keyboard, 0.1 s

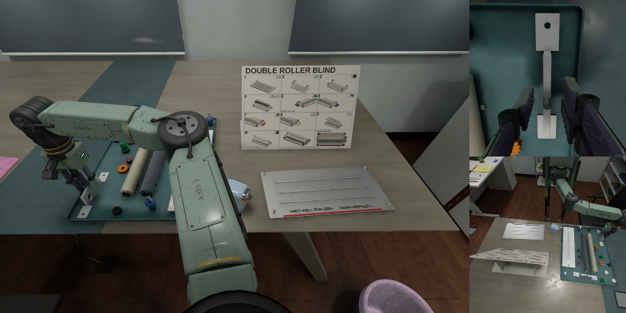R -446 538 426, 0 100 0, -100 0 -1, 31. Base. Head 2 45. Camera 1344, 0 70 71, 100 0 0

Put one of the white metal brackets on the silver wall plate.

-
